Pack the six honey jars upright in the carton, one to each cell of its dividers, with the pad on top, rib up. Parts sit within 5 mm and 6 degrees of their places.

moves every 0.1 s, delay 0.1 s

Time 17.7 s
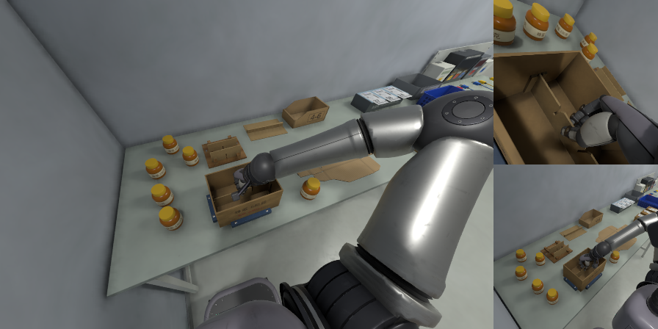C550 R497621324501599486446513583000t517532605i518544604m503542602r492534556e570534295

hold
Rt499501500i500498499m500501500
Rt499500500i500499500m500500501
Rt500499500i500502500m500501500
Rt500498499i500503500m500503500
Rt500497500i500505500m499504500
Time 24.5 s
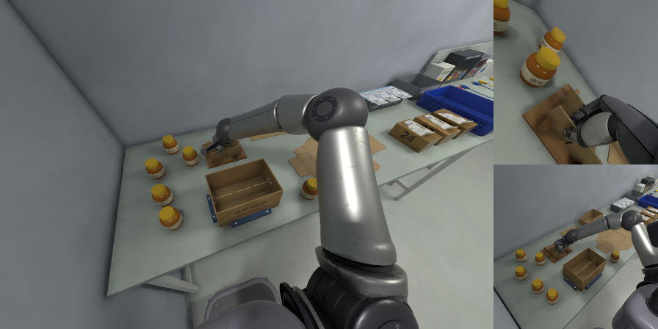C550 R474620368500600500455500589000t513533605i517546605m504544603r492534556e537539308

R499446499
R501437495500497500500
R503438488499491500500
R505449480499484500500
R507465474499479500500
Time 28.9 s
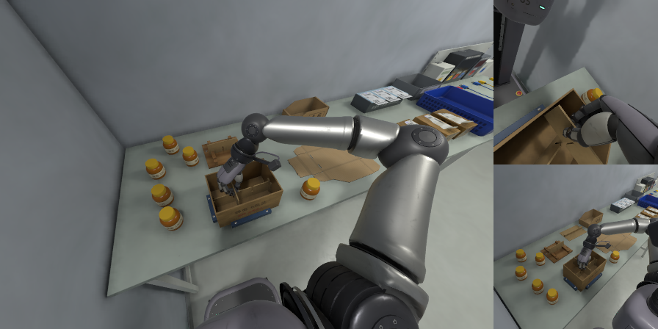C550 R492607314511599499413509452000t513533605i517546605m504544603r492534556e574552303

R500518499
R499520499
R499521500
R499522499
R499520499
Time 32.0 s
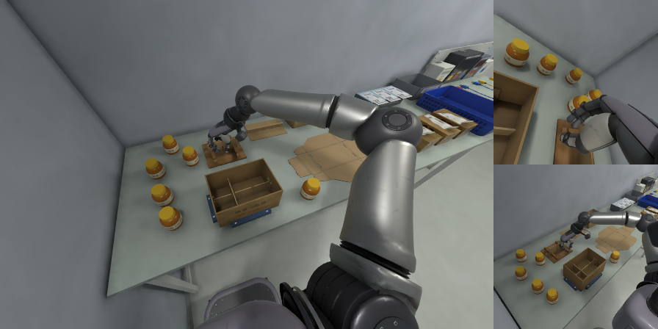C550 R479598351503600496403504525015t513525605i520553605m505553605r492534556e561546308

R485499541503525501500
R485499540503525501500
R486500539503524501500
R487502537503524501500
R488507533502525500500
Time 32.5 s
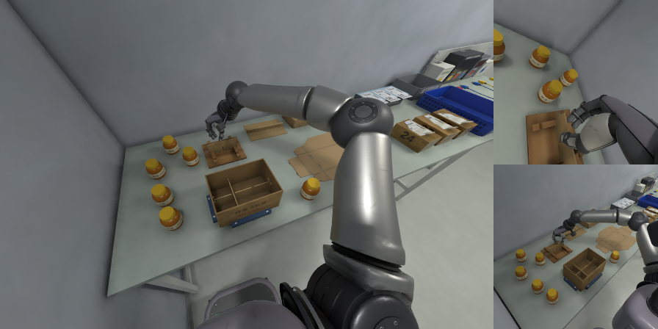C550 R473599368501600498418502557015t513525605i520553605m505553605r492534556e549544310

R489514528502525500500
R491522521502525500500e469501501
R493527515502524500500
R496528508501521500500
R498524503501516500500
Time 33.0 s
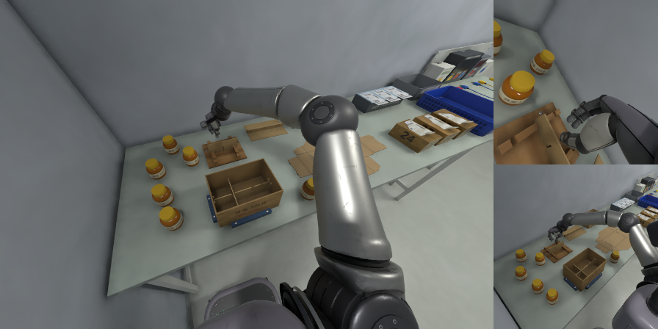C550 R469605379500600500442500582015t513525605i520553605m505553605r492534556e536543311

R499516500501510500500
R500508499
hold
hold
R500499499500500500500
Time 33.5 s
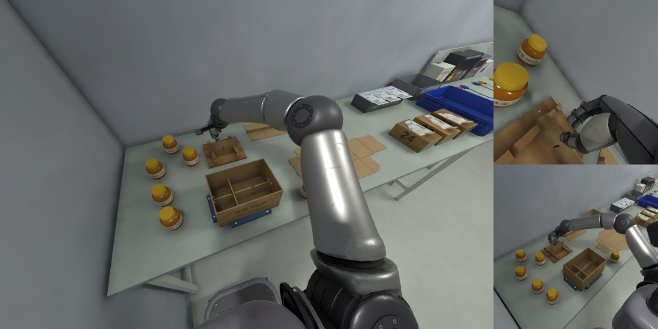C550 R469612381500600500455500589015t513525605i520553605m505553605r492534556e530543310

hold
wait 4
R500507497
R500516495
R500523495
R499523496
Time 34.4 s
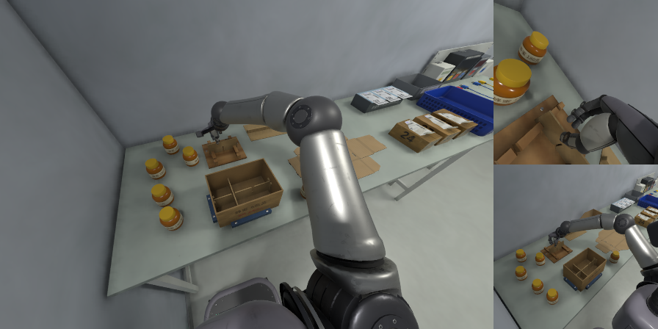C550 R469615380500600500455500589015t513525605i520553605m505553605r492534556e530543310

R500516498
R499508499
R500502499
hold
hold
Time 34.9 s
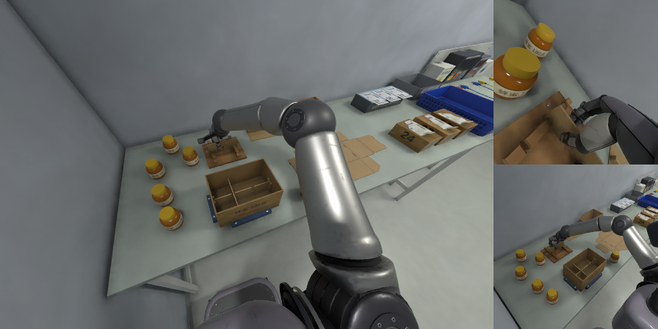C550 R469620380500600500455500589015t513525605i520553605m505553605r492534556e528545311

Rt500504500i499498500m499497500
hold
Rt500505500i499498500m499497499
Rt500505500i499498500m499496499
Rt500506499i499498500m499496499
Ri500498500
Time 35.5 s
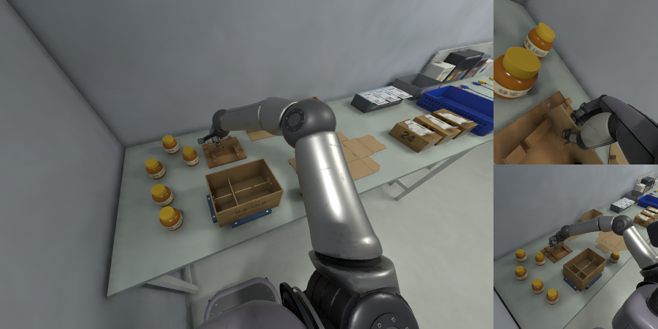C550 R469620380500600500455500589006t513531605i518550605m504549604r492534556e528545311

Ri500497500m500496499
Rm500496499
Rt500502500i500497500
Rt500503500i500496499m500496498
Rt500505499i499495498m501495497
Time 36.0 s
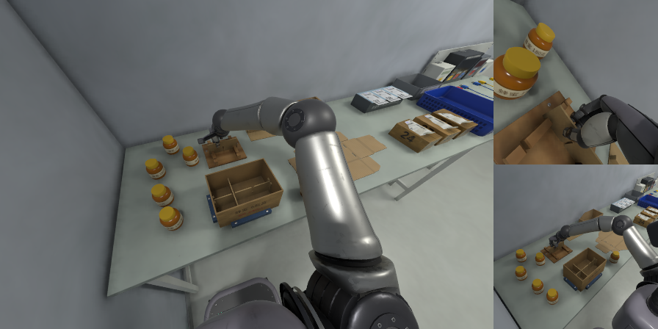C550 R469620380500600500455500589001t513533604i518547605m503545604r492534556e528545311

Rt500507498i499495498
Rt500506498i499495498
Rt499505498
R499492499
R499480499
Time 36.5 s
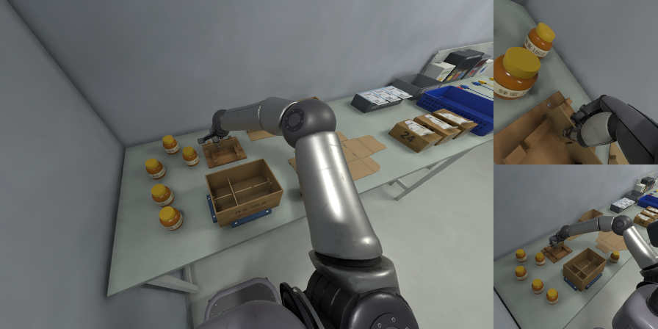C550 R469620380500600500455500589000t513533605i517545604m504544603r492534556e528545311

R499462499
R500446499e512484493
R502437494500497500500e518481491
R508437487499492500500e527480490
R513448478499485499500e535482490
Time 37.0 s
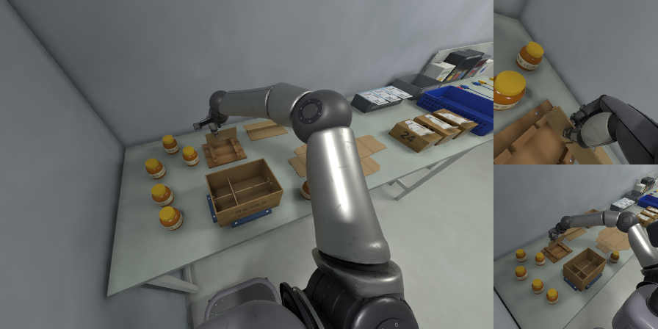C550 R469603379500600500454500589000t512532605i517545604m504544603r492534556e532540309

R517465472499480499500
R519481468499477499500
R520492467499475499500
R520498467499475499500
R520500466499475499500
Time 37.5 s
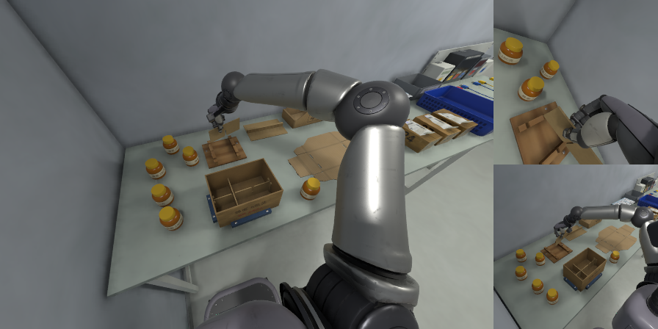C550 R476591368501600499431501572000t512532605i517545604m504544603r492534556e547535305

R520500466499475499500
R520500466499475499500
R520500466499475499500
R520500466499475498500
R520500466499475498500e530517494
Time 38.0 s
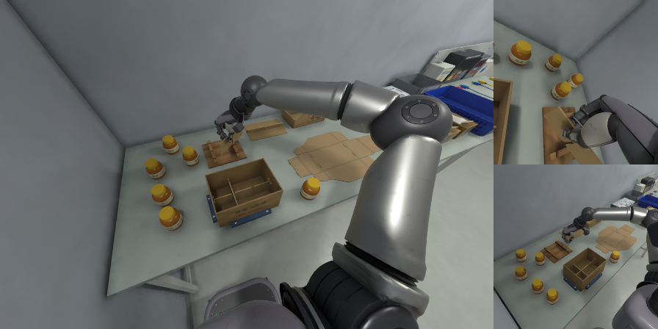C550 R485592355503600499410503544000t512532605i517545604m504544603r492534556e563539303

R520500466499475498500
R520500467499475498500
R521500467499475499500
R520500466499475499500
R520501466499476498500
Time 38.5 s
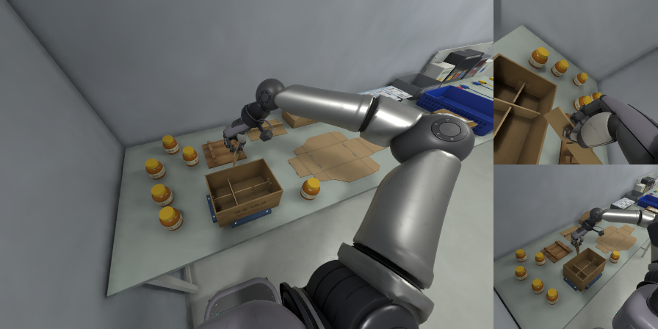C550 R494592342505600500401505510000t512532605i517545604m504544603r492534556e574545300

R520500466500476498500
R520500466500476498500
R520500466500475499500
R520500467500475499500
R518500470500477499500
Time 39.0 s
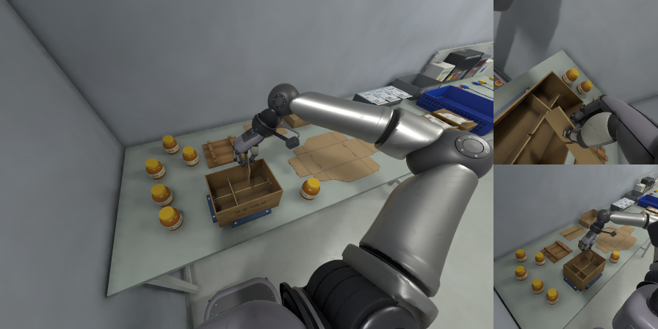C550 R502593328507600502403507476000t512532605i517545604m504544603r492534556e582550296

R515500475500481498500
R510500482500487498500
R506500490500493499500
hold
hold
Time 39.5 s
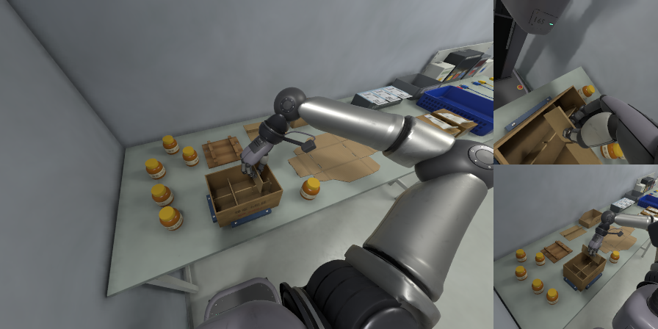C550 R508593320508600504411509456000t512532605i517545604m504544603r492534556e586552293

R499499499
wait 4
R499500500
hold
hold
R498509500499500497500
R498519501497500496500
R498530501497500496500
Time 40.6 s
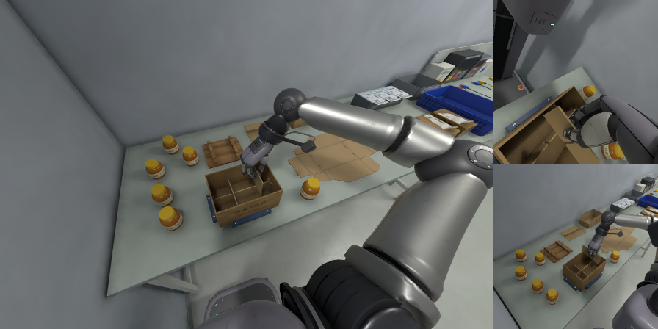C550 R508594320509600504411509455000t512532605i517545604m504544603r492534556e586552293

R498534501e497510507
R499532499e499511505
R500527499e501510503
R500522499e501508502
R499520499
